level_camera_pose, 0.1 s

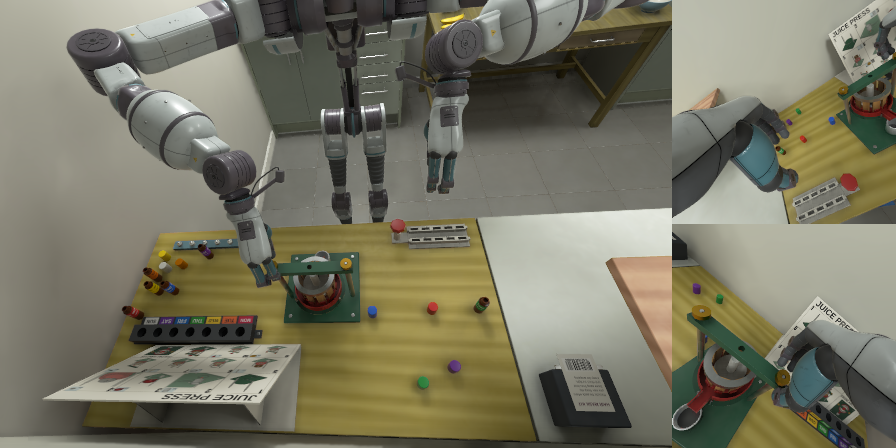R -248 665 340, -2 100 1, 14 1 -99, 41, tips 21 27 153, 33 88 155, 9 89 154. L 162 548 494, 0 100 -1, 3 1 100, 59, tips 21 -18 153, 34 -98 155, 9 -98 155. Base. Camera 899, -10 82 56, 99 13 0
R438666335498600501514501401041t500500500i500500500m500500500 L540637373500600499503501600059t500500500i500500500m500500500 B500500500

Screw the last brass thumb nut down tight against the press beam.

R438666335500600501541501409041t500499500 Lm500501500
